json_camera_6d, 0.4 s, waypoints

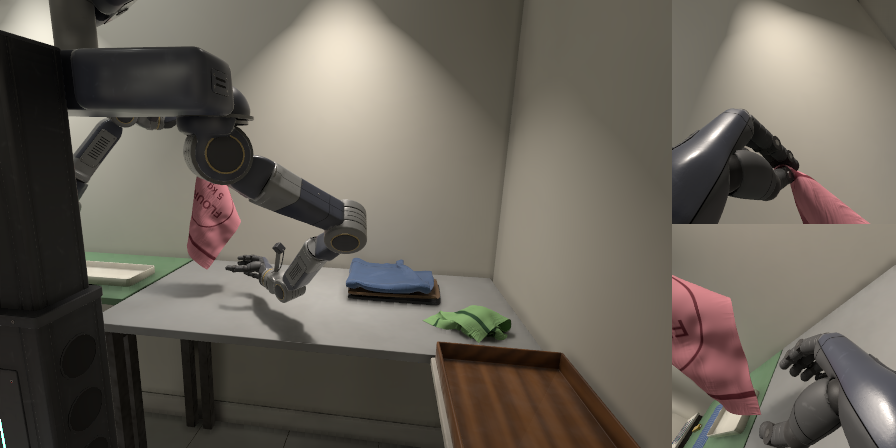R -307 122 1151, -98 -6 18, 18 -20 96, 63, tips 15 8 124, 21 86 125, 4 86 125, -13 87 121, -27 89 109. L -397 -268 1157, 54 56 63, -51 81 -29, 0, tips 14 -42 124, 22 -49 125, 6 -48 126, -13 -47 122, -28 -49 109. Base. Camera 1259, 2 -98 -21
{"right": {"position": [-0.307, 0.122, 1.151], "rotation": [0.019, -0.978, -0.209, 0.183, -0.202, 0.962], "gripper": 0.063, "thumb": [0.015, 0.008, 0.124], "index": [0.021, 0.086, 0.125], "middle": [0.004, 0.086, 0.125], "ring": [-0.013, 0.087, 0.121], "little": [-0.027, 0.089, 0.109]}, "left": {"position": [-0.397, -0.268, 1.157], "rotation": [0.670, 0.161, -0.725, -0.508, 0.811, -0.289], "gripper": 0.000, "thumb": [0.014, -0.042, 0.124], "index": [0.022, -0.049, 0.125], "middle": [0.006, -0.048, 0.126], "ring": [-0.013, -0.047, 0.122], "little": [-0.028, -0.049, 0.109]}, "base": [0.000, 0.000, 0.000]}

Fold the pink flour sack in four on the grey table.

{"right": {"position": [-0.323, 0.122, 1.155], "rotation": [0.020, -0.978, -0.207, 0.167, -0.201, 0.965], "gripper": 0.062, "thumb": [0.015, 0.009, 0.124], "index": [0.021, 0.086, 0.125], "middle": [0.004, 0.085, 0.125], "ring": [-0.013, 0.086, 0.121], "little": [-0.027, 0.088, 0.109]}, "left": {"position": [-0.397, -0.268, 1.157], "rotation": [0.669, 0.161, -0.726, -0.509, 0.811, -0.289], "gripper": 0.000, "thumb": [0.020, -0.078, 0.103], "index": [0.018, -0.027, 0.114], "middle": [0.005, -0.037, 0.119], "ring": [-0.013, -0.047, 0.122], "little": [-0.028, -0.049, 0.109]}, "base": [0.000, 0.000, 0.000]}
